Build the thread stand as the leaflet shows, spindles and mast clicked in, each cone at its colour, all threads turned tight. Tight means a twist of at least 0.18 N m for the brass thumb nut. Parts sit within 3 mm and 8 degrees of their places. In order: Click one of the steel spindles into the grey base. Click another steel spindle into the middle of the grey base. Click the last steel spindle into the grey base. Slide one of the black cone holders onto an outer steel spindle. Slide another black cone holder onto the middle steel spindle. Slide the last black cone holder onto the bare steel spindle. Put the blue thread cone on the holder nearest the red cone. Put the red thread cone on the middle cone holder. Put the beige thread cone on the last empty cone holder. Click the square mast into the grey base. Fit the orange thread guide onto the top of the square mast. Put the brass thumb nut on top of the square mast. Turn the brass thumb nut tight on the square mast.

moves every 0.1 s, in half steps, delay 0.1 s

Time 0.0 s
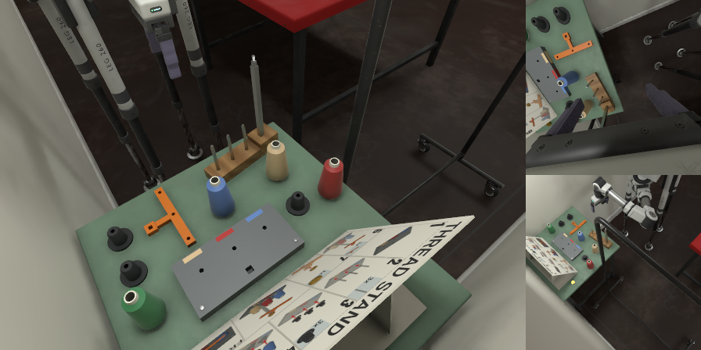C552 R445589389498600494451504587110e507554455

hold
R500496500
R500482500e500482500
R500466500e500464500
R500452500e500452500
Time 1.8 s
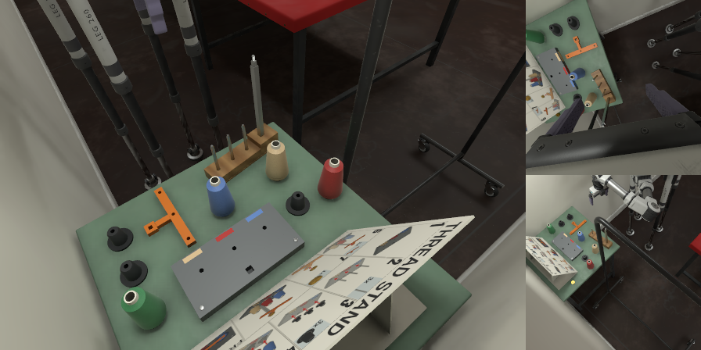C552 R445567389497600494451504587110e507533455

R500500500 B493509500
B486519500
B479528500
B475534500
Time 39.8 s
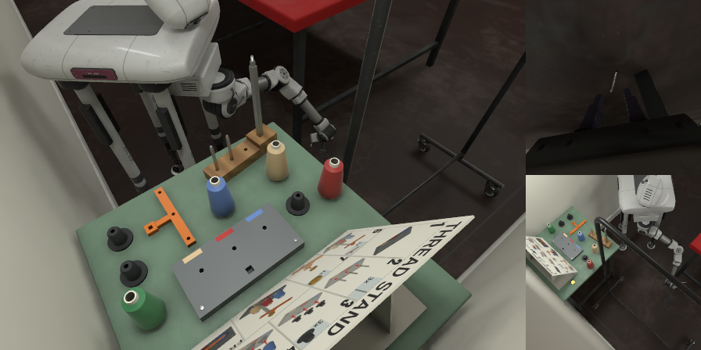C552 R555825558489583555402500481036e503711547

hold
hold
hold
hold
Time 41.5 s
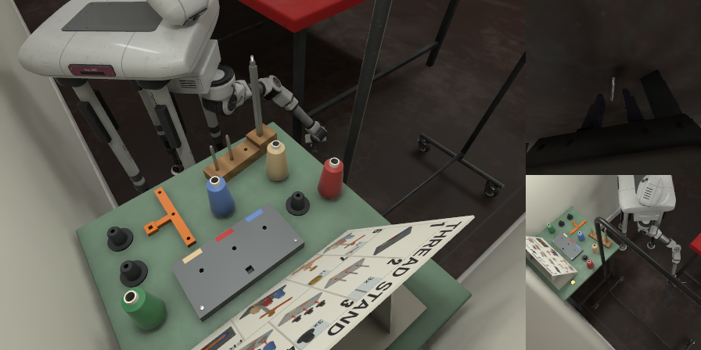C552 R551839570496583556400501493032e494723546

R499532530
R498532528
R498526521
R499520511
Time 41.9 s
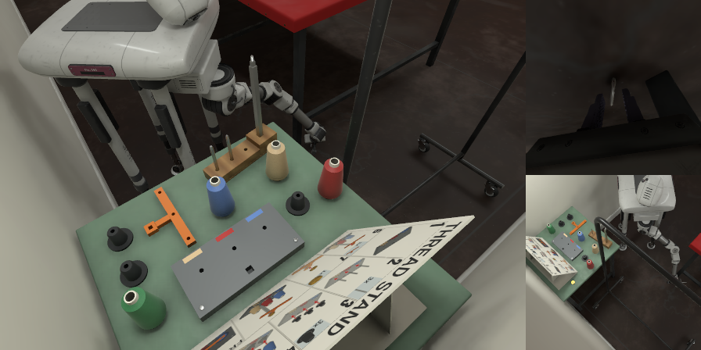C552 R551846576496583556400501493032e494728543

R501516504
R500514500e495520489
R500508500e492516494
Re496508499
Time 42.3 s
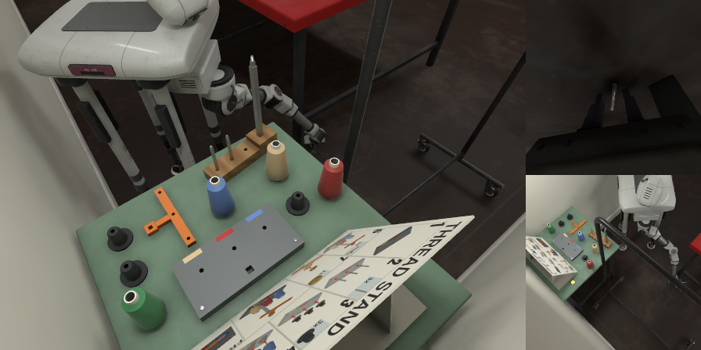C552 R551847576497583556400501493031e494731541

R498506501
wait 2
R498502501
R498500501500500500468
hold
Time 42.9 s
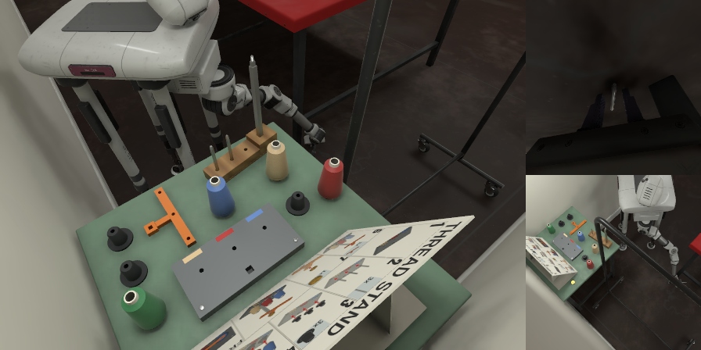C552 R551847576497583556400501493032e494731541

hold
hold
hold
hold
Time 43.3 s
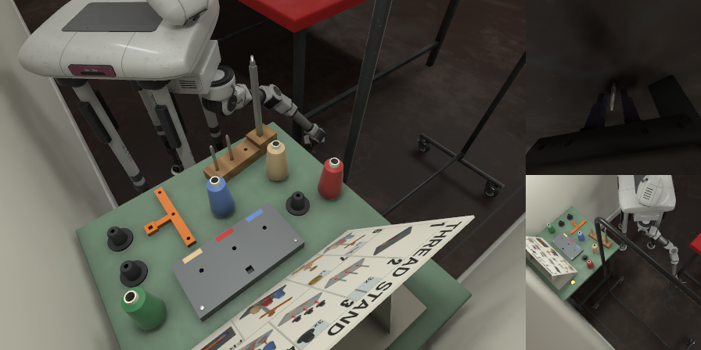C552 R551847576497583556400501493008e494731542

hold
hold
R500498500
R501490497
R501480496
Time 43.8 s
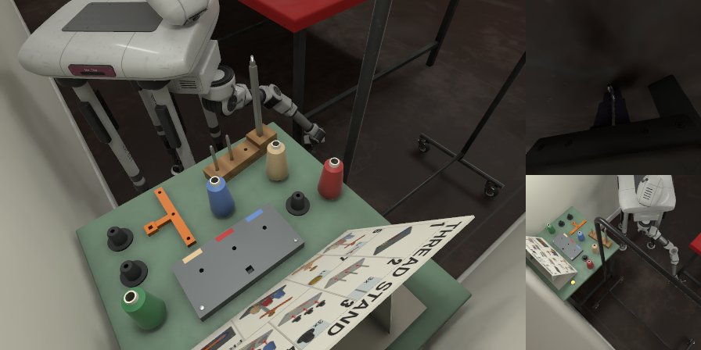C552 R551847576497583556400501493006e493730542

R501472491
R500470487
R502464474
R503458463
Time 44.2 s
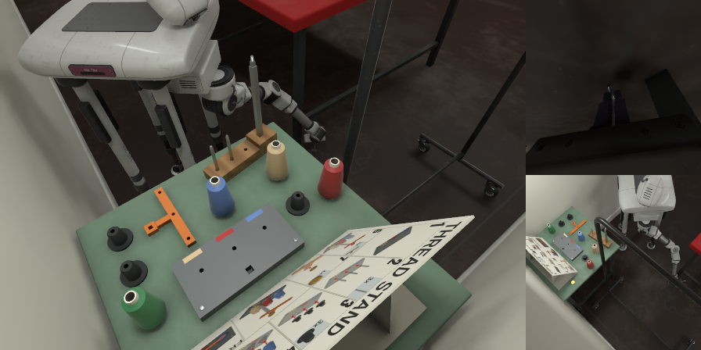C552 R551841574497583556400501493006e492725546

R503454457
R503456457
R503464463
R502474472
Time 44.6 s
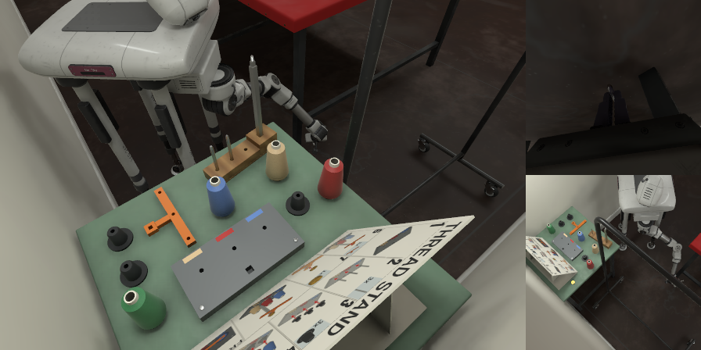C552 R552832565497583556400501493006e493719550

R500486487
R501496496
hold
hold
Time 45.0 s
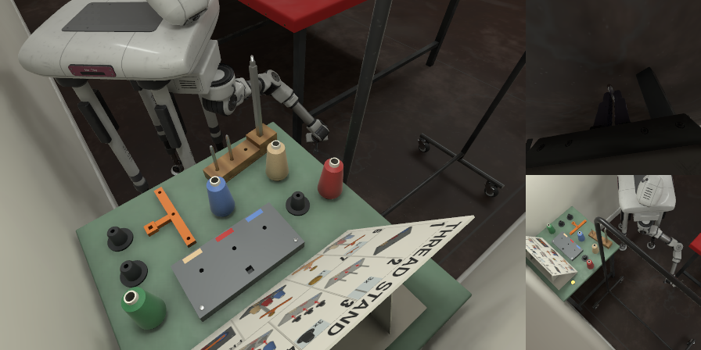C552 R552830562496583556400501493006e493718550

R509484489503498501500
R520466477504496501500
R534446462507494502500
R540432454509490501500e537478484
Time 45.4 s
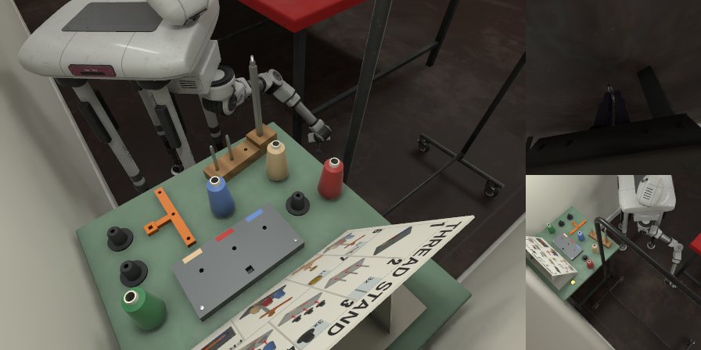C552 R557822557494581558401500490006e497716549

R546424446509490503500e543480478
R546422446509488503500
R548424445511488503500
R548424445511490501500
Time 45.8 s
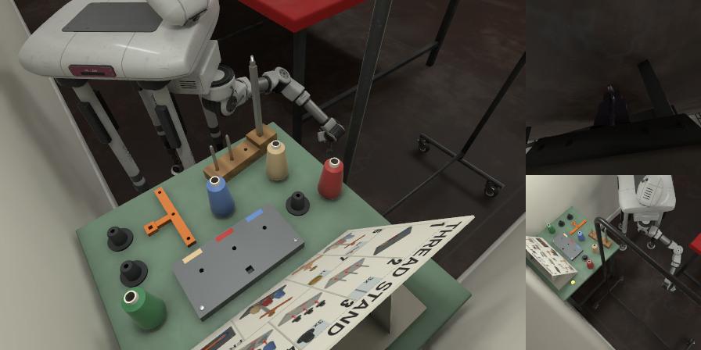C552 R565808547488577562402499482006e506711544

R546422446511490501500
R547422448509490501500
R543430451509490503500
R538438455507490502500
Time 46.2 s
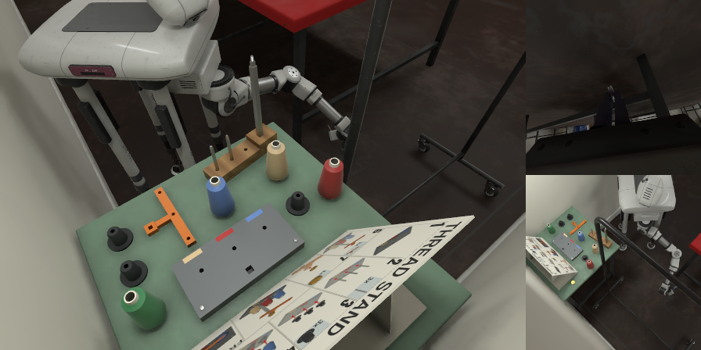C552 R575791535482572567403499475006e516705535

R529452466506492500500
R521466479504496501500
R509486489
hold
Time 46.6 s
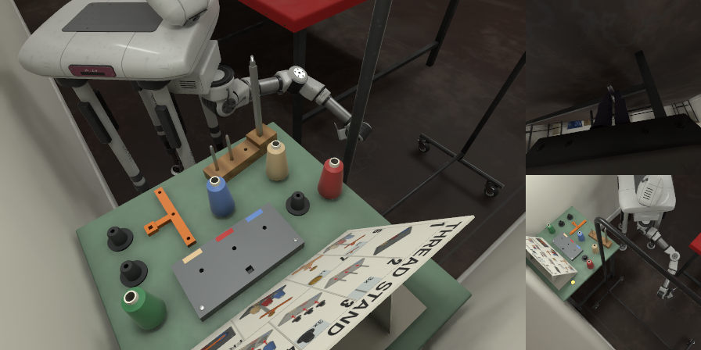C552 R579785530480570568404500472006e521703530

hold
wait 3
R499500503
hold
R501500502
